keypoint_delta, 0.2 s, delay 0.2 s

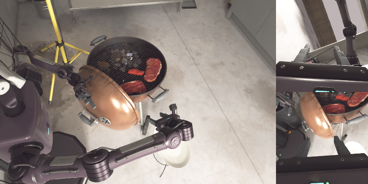R 166 891 479, -43 66 62, 87 11 48, 62. L -177 981 593, 54 -6 -84, -40 -89 -20, 63. Camera 1788, 7 82 57, 100 -9 0

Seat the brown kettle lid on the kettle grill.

R500500500 L440587454534470534516480509
